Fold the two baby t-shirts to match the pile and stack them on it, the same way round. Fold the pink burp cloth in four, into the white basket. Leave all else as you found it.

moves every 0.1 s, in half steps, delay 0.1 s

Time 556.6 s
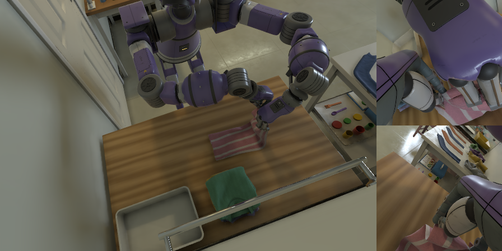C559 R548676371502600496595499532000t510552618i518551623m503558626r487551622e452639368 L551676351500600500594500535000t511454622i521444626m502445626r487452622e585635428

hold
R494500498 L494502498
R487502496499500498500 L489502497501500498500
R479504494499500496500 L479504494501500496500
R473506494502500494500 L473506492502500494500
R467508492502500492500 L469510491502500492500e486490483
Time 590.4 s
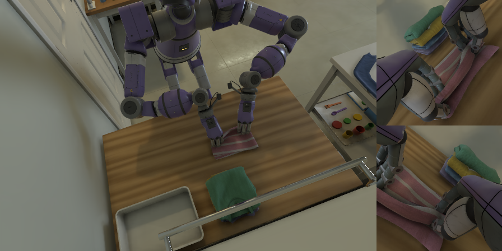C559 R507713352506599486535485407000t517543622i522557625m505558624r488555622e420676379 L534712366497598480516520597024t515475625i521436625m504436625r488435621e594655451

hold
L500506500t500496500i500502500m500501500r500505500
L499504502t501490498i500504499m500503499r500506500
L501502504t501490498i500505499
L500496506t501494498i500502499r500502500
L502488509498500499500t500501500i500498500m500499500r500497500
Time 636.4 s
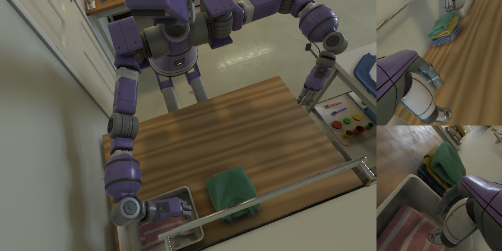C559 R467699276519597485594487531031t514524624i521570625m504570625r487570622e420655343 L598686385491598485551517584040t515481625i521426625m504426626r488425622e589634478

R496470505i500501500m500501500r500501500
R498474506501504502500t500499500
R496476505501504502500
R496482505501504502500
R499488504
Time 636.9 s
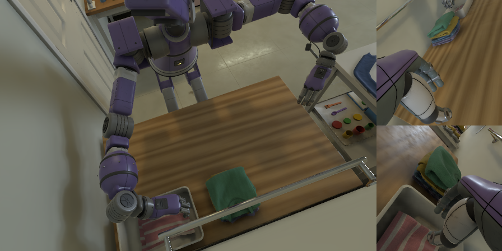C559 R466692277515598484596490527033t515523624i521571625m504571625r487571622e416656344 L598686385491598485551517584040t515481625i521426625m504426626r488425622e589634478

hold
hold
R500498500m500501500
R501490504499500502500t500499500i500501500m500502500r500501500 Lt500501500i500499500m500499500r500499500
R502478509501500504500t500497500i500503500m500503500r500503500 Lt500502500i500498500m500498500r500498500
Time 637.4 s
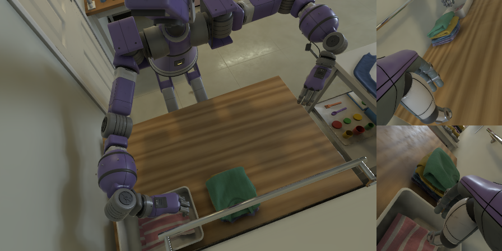C559 R466690278514598485596490526034t515523624i521571625m504571625r487572622e415656344 L598686385491598485551517584040t515481625i521426625m504426626r488425622e589634478

R504466516501502504500t500496500i500503500m500503500r500503500 Lm500498500r500498500
R506454521503502505500t500497500 Lt500502500m500498500r500498500
R510450530502502507500t500496500i500504500m500504500r500504500e479488500 Lt500503500i500497500m500497500r500497500
R512452537504502507500t500498500i500502500m500502500r500503500 Li500498500m500498500r500498500
R516458544506502506500t500495500i500505500m500504500r500505500 Lt500504500i500496500m500496500r500496500
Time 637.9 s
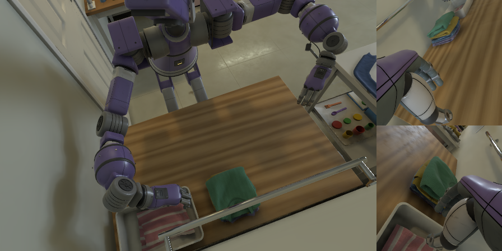C559 R467679285508599486597496525044t515518624i521576625m504577625r487577622e410654344 L598686385491598485551518584047t514484625i521422625m504422626r487422622e589634478

R518462549506502506500t500498500i500502500m500502500r500502500 Lt501502500i500498500m500499500r500498500
R525466556506502506500t500495500i500505500m500505500r500504500 Lt501504500i500496500m500496500r500496500
R526470560507502504500t500498500i500502500m500502500r500502500 Lt500502500i500498500m500498500r500498500
R529474563507502504500t500495500i500505500m500505500r500505500 Lt500505500i500496500m500495500r500496500
R529478563508502502500t500498500i500502500m500502500r500502500 Lt500502500i500498500m500498500r500498500
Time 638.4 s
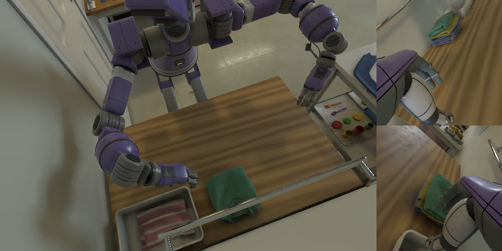C559 R472670298503599490597499522052t515513624i521581625m504581625r487581622e407654345 L598686385491598485551517584055t515488625i521418625m504418626r487418622e589634478

R533484562508500502500t500495500i500504500m500505500r500505500 Lt500505500i500496500m500496500r500496500
R533490562506500502500t500498500i500502500m500502500r500502500 Lt500502500i500498500m500498500
R534496560506502502500t500495500i500504500m500504500r500504500 Lt500504500i500496500m500496500r500496500
R532500560t500498500m500502500r500502500
R533500558504502499500t500495500i500504500m500504500r500504500 Lt500504500i500496500m500496500r500496500
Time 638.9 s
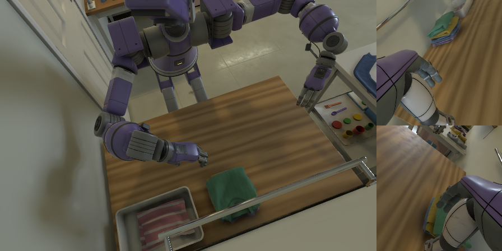C559 R481667315501600495598500521063t515508624i521586625m504586625r487586622e407657346 L598686385491598485551517584064t515493625i521413625m504413626r487413622e589634478

R533502556504502499500t500498500m500502500
R535502557t500496500i499504500m500504500r500504500 Lt500504500i500496500m500496500r500496500
R539500558502502501500
R539500558502502501500t500496500i500504500m500504500r500504500 Lt500504500i500497500m500497500r500497500
R539502558504502499500i500502500 Lt500504500i500497500m500497500r500497500
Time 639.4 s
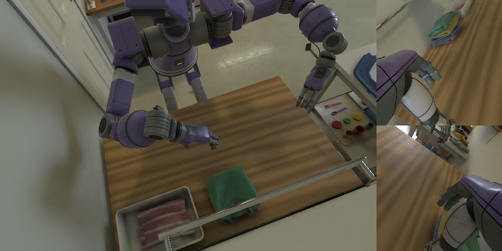C559 R490668330500600497598500519072t515503625i521591625m504591625r487591622e410661346 L598686385491598485551517584074t515498625i521408625m504408626r487408622e589634478

R539504558504502499500t500496500i500503500m500503500r500503500 Li500497500r500497500
R541504558502502501500m500503500r500502500 Lt500503500i500497500m500497500r500497500
R543502559500502500500t500497500i500503500m500503500r500503500
R543502557502502501500t500497500i500503500m500503500r501503500 Lt500503500i500497500m500497500r500497500
R544504555502502499500i500503500m500503500r501503500
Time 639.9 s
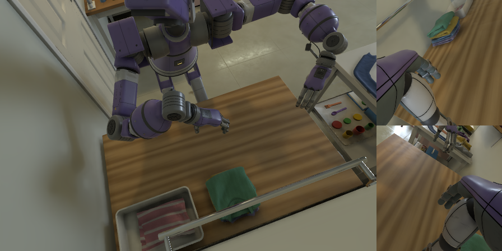C559 R502668348500600499599500517083t514498624i521596625m504596625r487596622e419663346 L598686385491598485551517584084t515503625i521404625m504404626r487403622e589634478

R544506555502502499500t501497500i500503500m500503500r500503500 Lt500502500i500498500m500497500r500497500
R541506552500502500500
R535504544500502500500t500498500i500502500m500502500r500502500 Lt500501500i500499500
R526504533t500499500i500501500
R518504522
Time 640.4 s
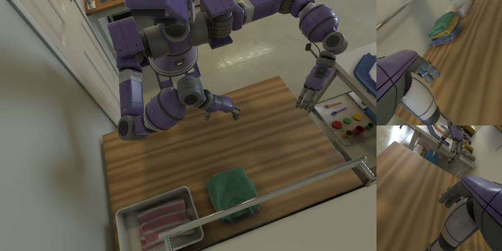C559 R511670360500600500599500515090t515494624i521599625m504599625r487599622e427664346 L598686385491598485551517584089t515505625i521401625m503401626r487400622e589634478

R511502512
hold
hold
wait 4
L499500502
hold
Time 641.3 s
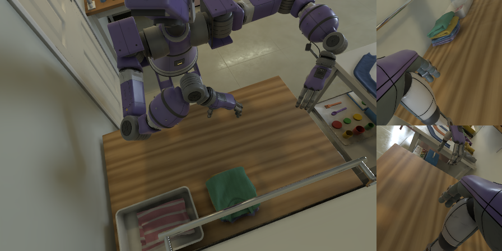C559 R513670362500600500599500515090t515494624i521599625m503599625r488600622e430665346 L598686385491598485551517584090t515506625i521401625m503401626r487400622e589634478

hold
hold
hold
hold
hold
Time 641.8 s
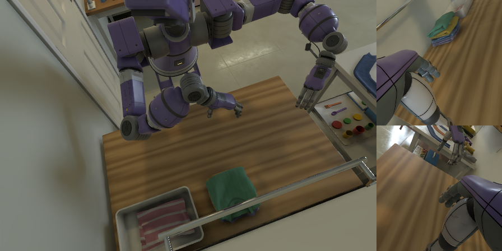C559 R513670362500600500599500515090t515494624i521599625m503599625r488600622e430665346 L598686385491598485551517584090t515506625i521401625m503401626r487400622e589634478

hold
hold
hold
hold
hold
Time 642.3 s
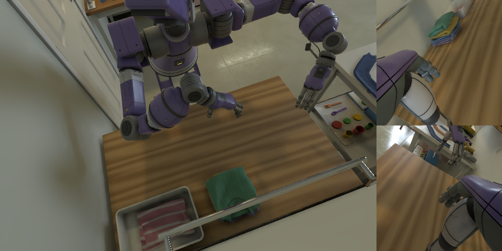C559 R513670362500600500599500515090t515494624i521599625m503599625r488600622e430665346 L598686385491598485551517584090t515506625i521401625m503401626r487400622e589634478

done
